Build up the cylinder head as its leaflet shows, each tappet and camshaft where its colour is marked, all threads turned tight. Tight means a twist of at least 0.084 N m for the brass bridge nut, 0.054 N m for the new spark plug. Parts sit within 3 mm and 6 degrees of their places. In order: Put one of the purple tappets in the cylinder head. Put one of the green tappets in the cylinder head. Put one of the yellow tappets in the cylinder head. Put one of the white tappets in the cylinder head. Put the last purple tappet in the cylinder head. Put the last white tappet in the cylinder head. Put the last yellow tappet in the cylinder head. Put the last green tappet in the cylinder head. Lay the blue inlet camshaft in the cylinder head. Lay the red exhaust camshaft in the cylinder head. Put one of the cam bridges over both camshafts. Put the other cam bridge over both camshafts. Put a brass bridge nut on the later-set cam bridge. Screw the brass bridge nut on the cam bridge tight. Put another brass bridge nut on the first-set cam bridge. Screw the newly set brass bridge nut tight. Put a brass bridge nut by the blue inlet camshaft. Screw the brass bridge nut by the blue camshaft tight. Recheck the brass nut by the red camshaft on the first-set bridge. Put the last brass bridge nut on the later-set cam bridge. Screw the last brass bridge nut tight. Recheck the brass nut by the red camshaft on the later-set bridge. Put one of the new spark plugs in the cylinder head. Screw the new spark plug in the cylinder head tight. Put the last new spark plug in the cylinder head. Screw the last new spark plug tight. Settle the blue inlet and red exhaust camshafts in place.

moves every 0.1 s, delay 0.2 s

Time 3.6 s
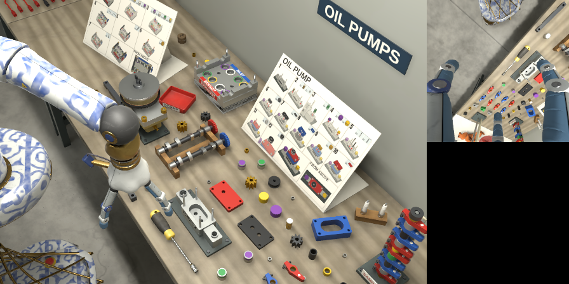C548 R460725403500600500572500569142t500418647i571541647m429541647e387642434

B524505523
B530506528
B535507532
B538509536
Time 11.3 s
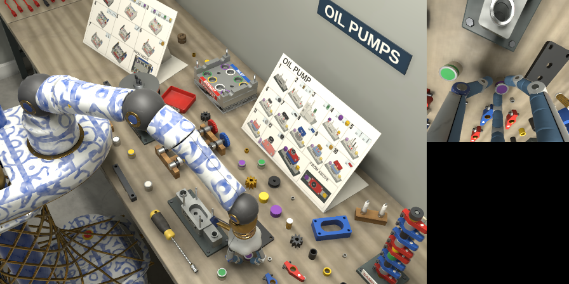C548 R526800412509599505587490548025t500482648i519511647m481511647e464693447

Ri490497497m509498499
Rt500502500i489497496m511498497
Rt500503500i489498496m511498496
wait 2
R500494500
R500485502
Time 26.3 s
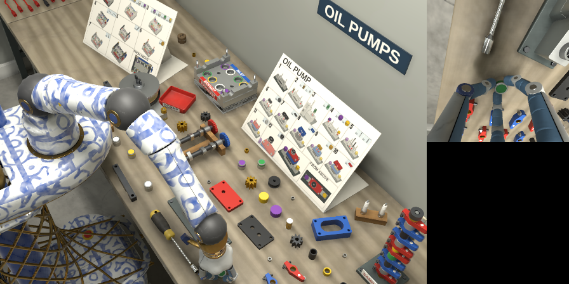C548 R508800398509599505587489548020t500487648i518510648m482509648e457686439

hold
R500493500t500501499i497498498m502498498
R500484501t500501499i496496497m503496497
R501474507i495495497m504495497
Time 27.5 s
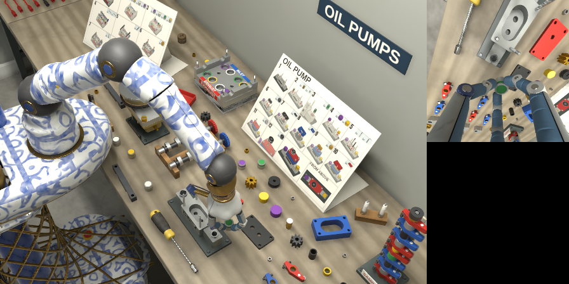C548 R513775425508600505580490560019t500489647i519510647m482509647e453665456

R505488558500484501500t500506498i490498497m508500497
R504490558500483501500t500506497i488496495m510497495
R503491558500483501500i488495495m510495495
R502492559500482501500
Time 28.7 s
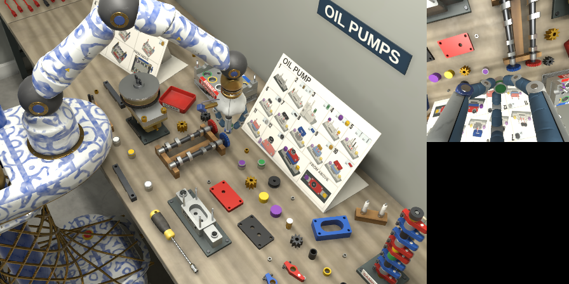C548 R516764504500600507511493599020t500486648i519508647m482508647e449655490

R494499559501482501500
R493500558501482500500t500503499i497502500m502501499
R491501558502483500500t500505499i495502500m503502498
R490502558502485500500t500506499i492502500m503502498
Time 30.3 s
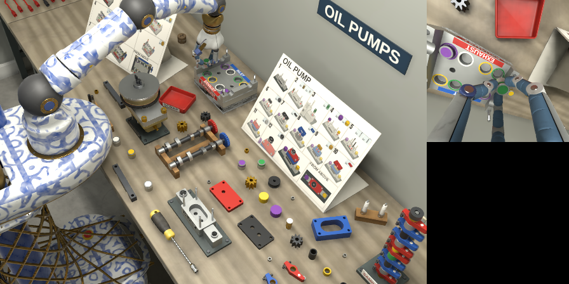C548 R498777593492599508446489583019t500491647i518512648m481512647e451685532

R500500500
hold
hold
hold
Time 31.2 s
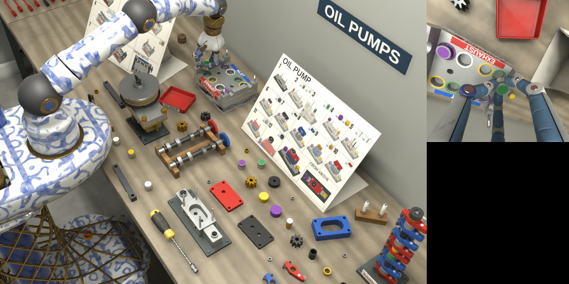C548 R499780593491599505445491583019t500491647i518512648m481512647e451690534

R500513500
R500509500
R500506500
Rt500499499i497497497m503497500
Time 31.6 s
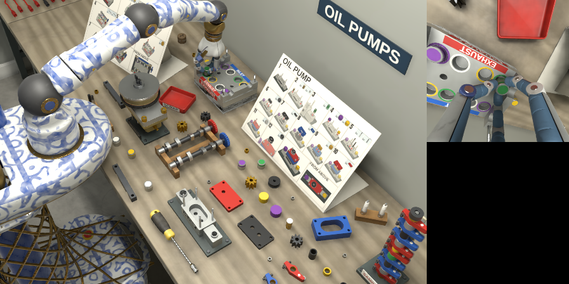C548 R499786593491599504445491583019t500491647i518512648m481511647e452695536

Rt500498499i497496497m505496500
Rt500498498i496495497m505496500
Rt500500498i493495496m507497499
Rt500503498i491496496m509497497
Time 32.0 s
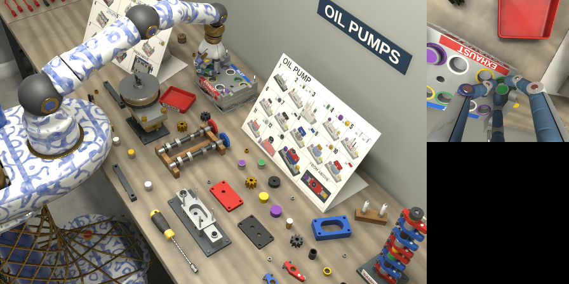C548 R499788593491599504445491583020t500489647i519510647m481510647e452696536

Rt500505500i489497496m511498496
hold
hold
Rt500499500i503503500m498501500
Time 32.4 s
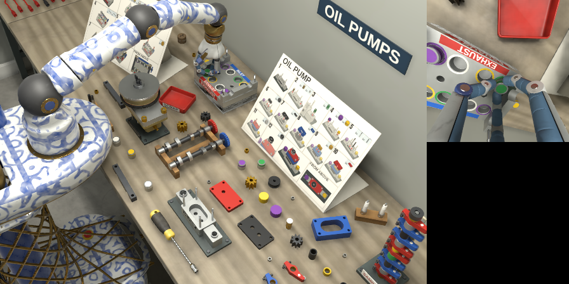C548 R499788593491599504445491583019t500488646i518508646m481509648e452695536

Ri506504500m497502500
Rt500498499i505503499m496502500
Ri505502499
Ri500501500m499501499
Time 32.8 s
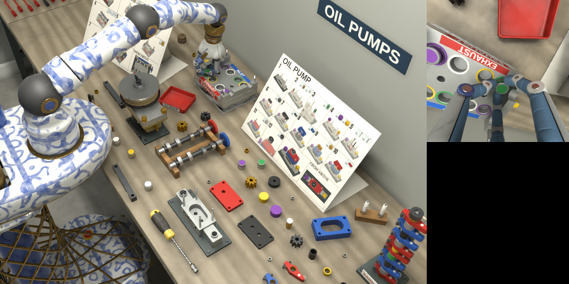C548 R499788593491599504445491583022t500489647i520510647m480510648e452695536

Rt500501501m501500499
Ri498500501m501501499
Rt500501500
Ri499500500m500501499
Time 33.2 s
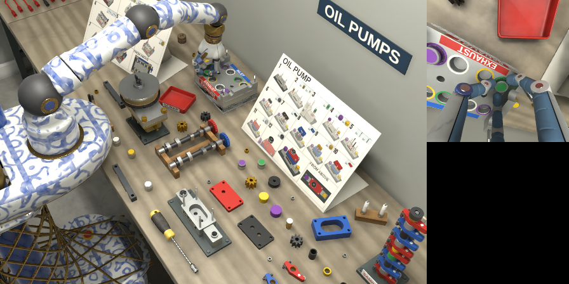C548 R499788593491599504445491583026t500488647i523512646m478511648e452695536

Ri499500500
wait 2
R500493500
R500485499
R500477493
R500473485499499500500
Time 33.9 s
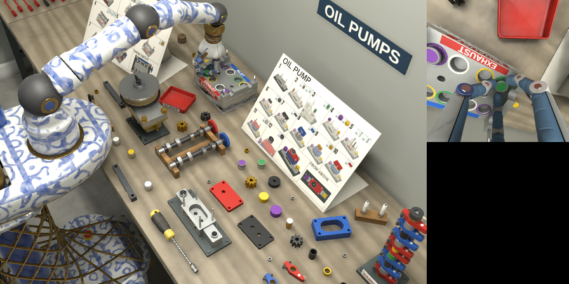C548 R499787593491599504445491583024t500489646i522512647m479512646e452695536

R501477470499496499500
R502484456500493498500
R502489452500493497500e495461474
R502492455499493497500
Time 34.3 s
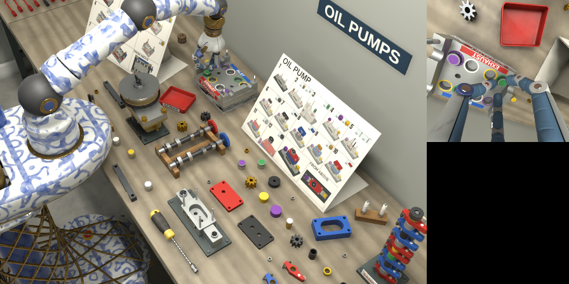C548 R499777586492600504443492582024t500489646i522512647m479512646e451683530

R501495465
R501497475499498500500
R501498486
R500499493
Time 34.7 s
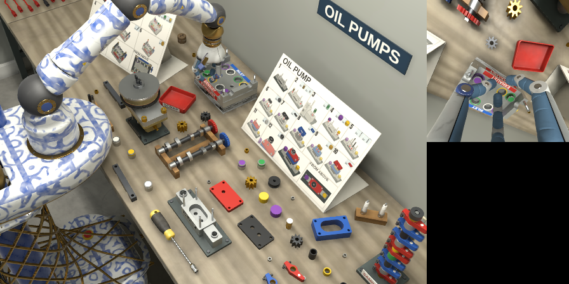C548 R500773567496600503436495576024t500488646i522512647m479512646e450669519

hold
hold
hold
hold
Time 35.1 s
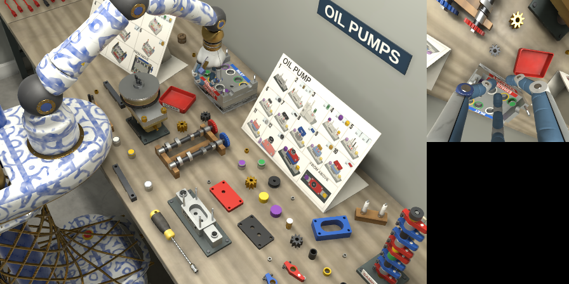C548 R500773562496600502435495576024t500488646i522512647m479512646e450667517

B497504500
B493512500
B488520500
B483526501
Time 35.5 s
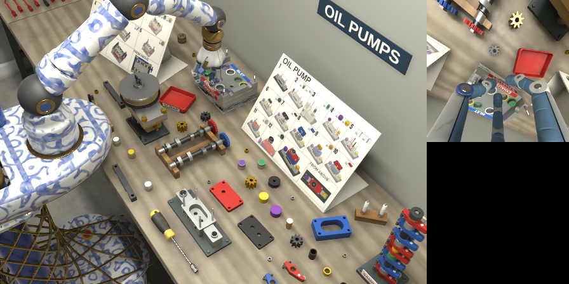C548 R499773563495600502435495576024t500488646i522512647m479512646e449667517

B480531501
B479533500
R500500500 B479533500
B480532501
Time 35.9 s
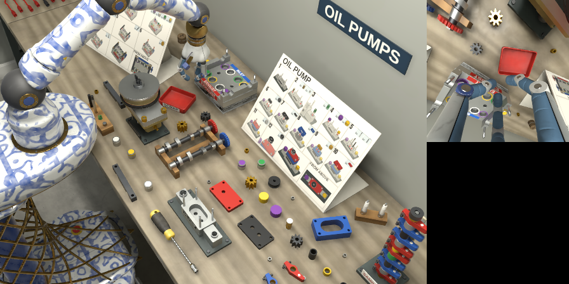C548 R486773569495600502435495576024t500488646i522512647m479512646e437667523

B482529501
B485523500
B490515500
B496507500
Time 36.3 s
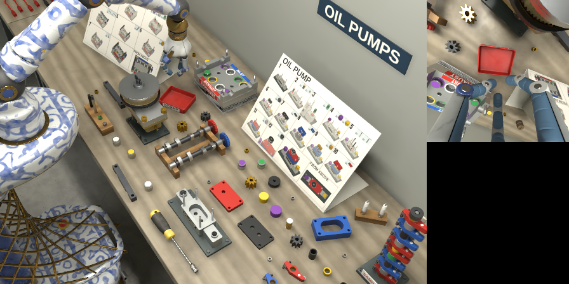C548 R471773576496600502435495576024t500488646i522512647m479512646e422667530

hold
hold
hold
hold
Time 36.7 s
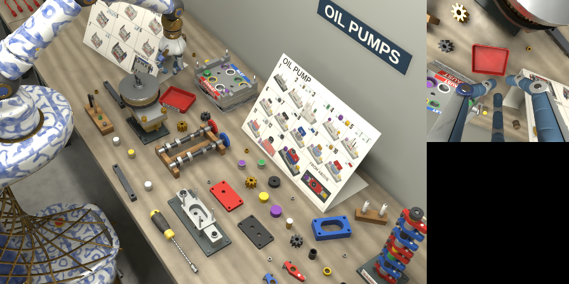C548 R468773577495600502435495576024t500488646i522512647m479512646e417667532

hold
hold
R500493499t500489500i498499500m502499500
R499484498t500484500i503502500m497502500
R497473494500499500500t500485500i503502500
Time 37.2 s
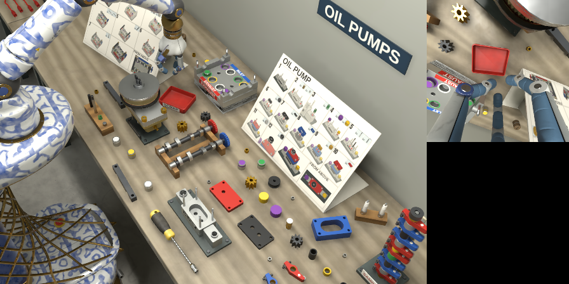C548 R468773577495600502435495576024t500488646i522512647m479512646e417667531

R494465488500498500500
R489460477500496500500
R485460465500493499500
R480467456500492499500
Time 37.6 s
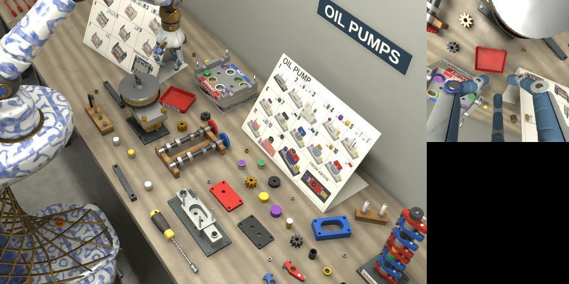C548 R467762574496600502434496575039t500473646i524514647m476514646e413660528

R478475451499491500500
R477482449499490500500
R476487447499489500500
R475492445499489499500
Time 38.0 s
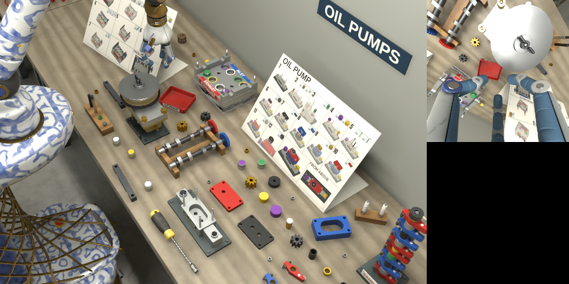C548 R459747556498600502425497566040t500472646i524514647m476514646e401645514

R475496444499490499500
R475501444499491500500
R476506446499492500500
R478513450499494500500
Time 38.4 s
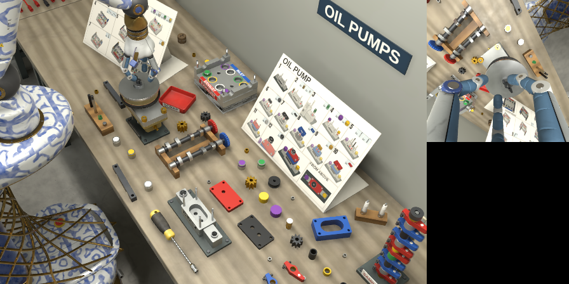C548 R448743532500600501416499553040t500472646i524514647m476514646e385636503

R481521457499496500500
R488533471499497500500
R494543486
R498551496
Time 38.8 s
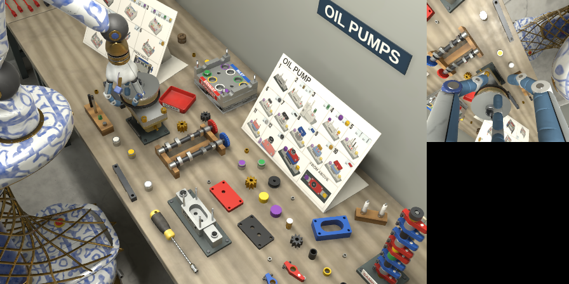C548 R438749510501600501411500545040t500472646i524514647m476514646e376633498

R500555499
R500553500
R500546500
R500534500
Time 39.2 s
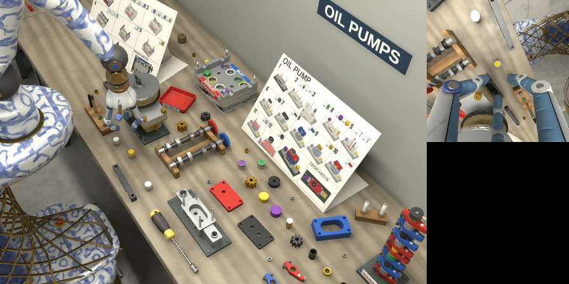C548 R437771506500600500410500544040t500472646i524514647m476514646e394639498

R500524500
R500514501
R500507500
hold
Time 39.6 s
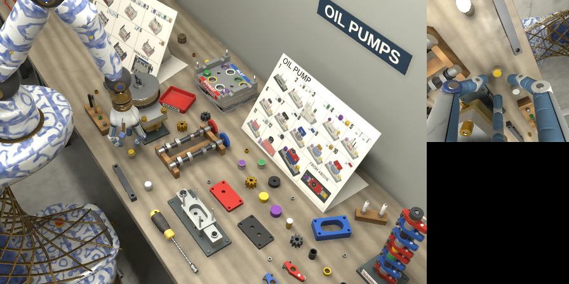C548 R437787506500600500410500544040t500472646i524514647m476514646e408648500

hold
hold
R500500501
hold
hold
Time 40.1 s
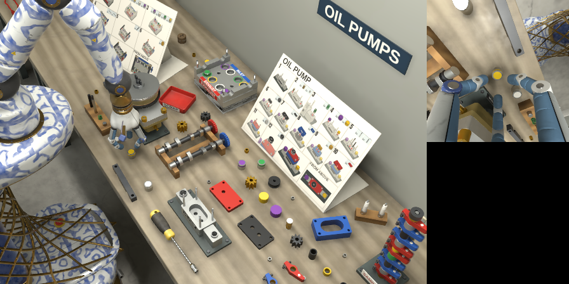C548 R437789506501600500410500544040t500472646i524514647m476514646e410649500

hold
R500504499
R500510499
R501516500
R501519500
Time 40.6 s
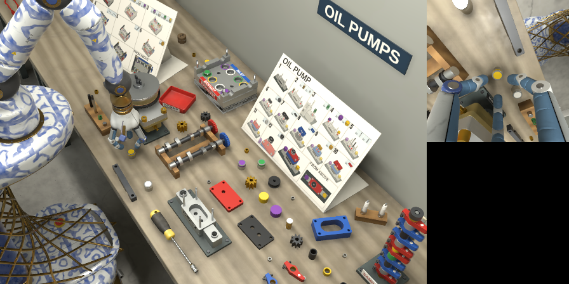C548 R436790506501600500410500544040t500472646i524514647m476514646e410650501

R500517500
R500514500
R500509500
R500505500
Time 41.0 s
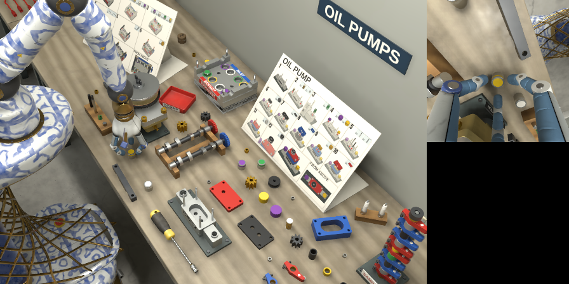C548 R437797506500600500410500544040t500472646i524514647m476514646e417655502

R500502500
hold
hold
hold
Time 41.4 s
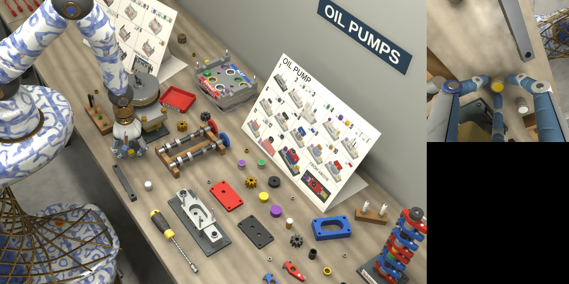C548 R437800507501600500410500544040t500472646i524514647m476514646e419658503

hold
R499500499t500504500i496498500m504498500
hold
Rt500504500i496498500m504497500
Rt500504500i495497500m504497500
Rt500504500m504497500
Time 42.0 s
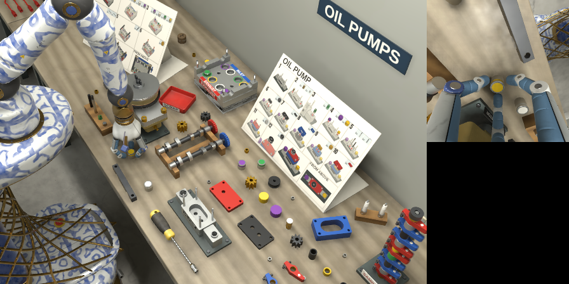C548 R437800506501600500410500544034t500475646i522512647m478513647e419658503

Rt500504500i495497500m504498500
Rt500504500i495497500m504498500
Rt500504500i495497500m504498500
Rt500501500i499499499m501500500
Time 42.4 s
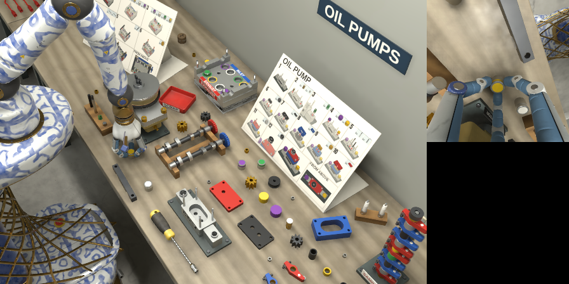C548 R437800506501600500410500544024t500479646i517510647m483510647e419658503

Rt500505498i493496496m507496497
Rt500510495i487492492m513493493
Rt500513493i482490490m517490490
R500498500t500509496i487493494m512493494
R500492500i488493494m510494494
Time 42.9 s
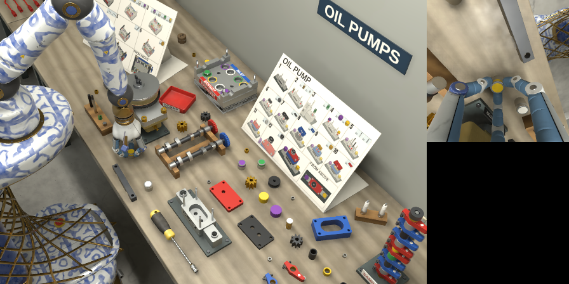C548 R437800506501600500410500544021t500481647i516509647m484509647e419658503

R500485499t500508497
R500473499
R500462500e468473494
R500451500t500509496i488492494m511494495
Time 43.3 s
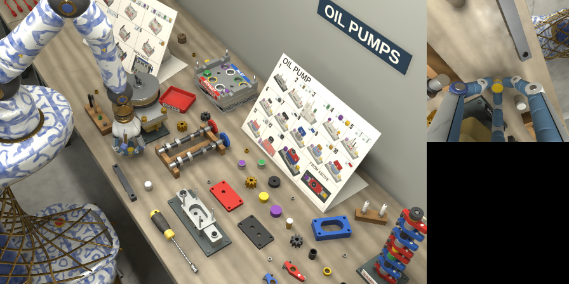C548 R437797506501600500410500544020t500481646i515509646m484509646e416655502

R500444501t500510495i486491492m513493493
R500443500500500501500t500512495i485490492m514492493
R502446501t500512494i484490491m515492492
R511455505500501501500
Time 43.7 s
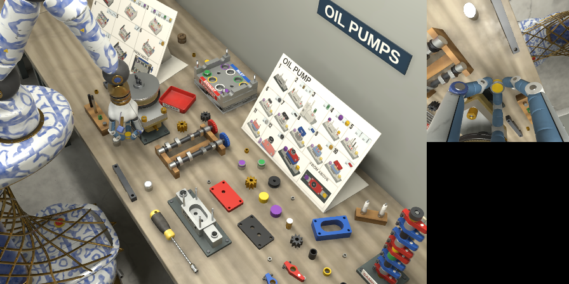C548 R437776506501600500410501544020t500481646i515509646m484509646e398641498

R522465510
R536476518500503501500
R546486526500505500500
R548495533500507500500
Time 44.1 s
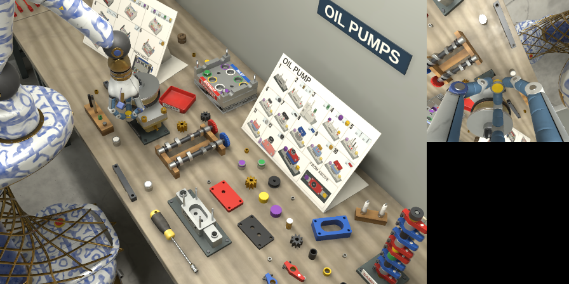C548 R441756508501600500411501545020t500481646i515509646m485509646e384635497

R547500537500508500500
R543504541500509500500
R540506544501510499500
R537509546501511499500
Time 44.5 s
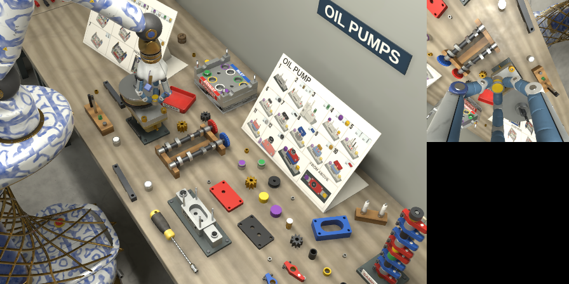C548 R462752522499600500416500554020t500481646i515509646m485509646e399642502

R533511548500511499500
R529513552500510499500e524531534
R525514553500509499500
R521517554500508498500
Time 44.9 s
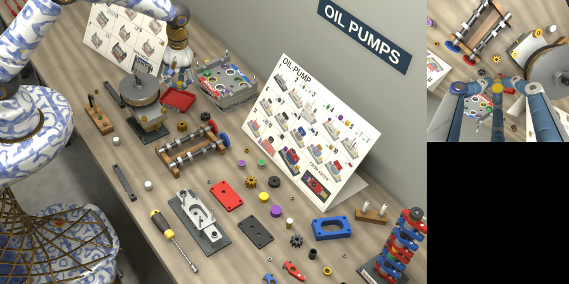C548 R478756542499600500425499567020t500481646i515509646m485509646e414654513

R517519553501508498500
R512521549501506499500
R507521541501503499500
R504520529501502499500
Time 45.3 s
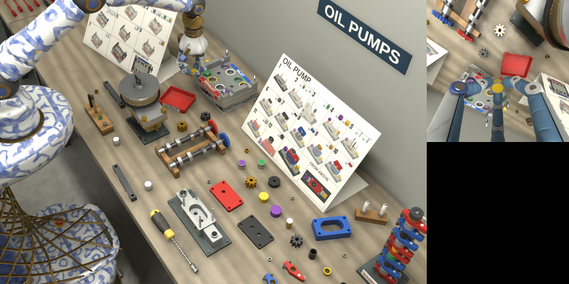C548 R488763566499600499435500576020t500481646i515509646m485509646e422671528

R501517517
R501512508t500510496i487491493m512493494
R500506503t500508497i489492494m510494496
hold
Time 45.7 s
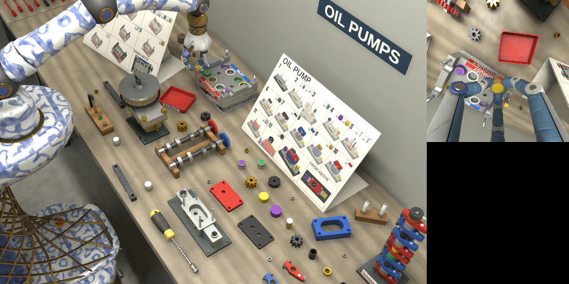C548 R490772579499600500437500578020t500481646i515509646m485509646e425684537

R500500500
Rt500509496m510495495
hold
hold
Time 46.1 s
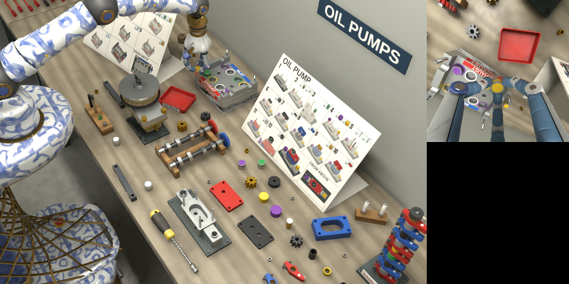C548 R490773580500600500437500578020t500481646i516509646m484509646e425685537

B506500500
B515500500
B523499500
B527499500
